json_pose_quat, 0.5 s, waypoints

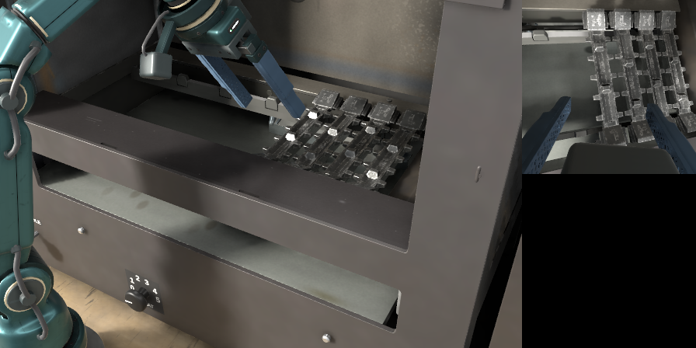R 321 75 153, 51 11 -85, 51 -84 20, 80. Camera 173 -541 489, 18 80 -57, 97 -24 -3
{"arm": {"position": [0.321, 0.075, 0.153], "rotation": [0.025, 0.920, 0.285, 0.269], "gripper": 0.080}}

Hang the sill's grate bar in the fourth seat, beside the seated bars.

{"arm": {"position": [0.275, 0.048, 0.197], "rotation": [-0.038, 0.936, 0.135, 0.324]}}
